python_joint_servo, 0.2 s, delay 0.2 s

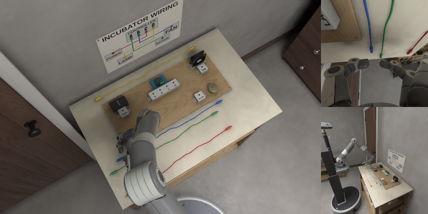R joints -10 39 -31 110 36 80 110, 552 27 61, -1 59 -81, -98 14 12, 25, tips 0 -25 158, 30 125 157, 0 23 160, -30 123 158. Torso joints 702. Base. Camera 225 46 1453, 28 -20 -94, -60 -80 0
arm.servo_j([-0.170, 0.685, -0.542, 1.914, 0.636, 1.404, 1.922])
arm.gripper.move(0.025)
arm.move_thumb(0.000, -0.025, 0.158)
arm.move_index(0.030, 0.125, 0.157)
arm.move_middle(0.000, 0.023, 0.160)
arm.move_ring(-0.030, 0.123, 0.158)
torso.move(0.702)
base.move(0.000, 0.000, 0.000)

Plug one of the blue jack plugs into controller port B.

arm.servo_j([-0.149, 0.719, -0.510, 1.884, 0.634, 1.426, 1.876])
arm.move_ring(-0.030, 0.125, 0.157)
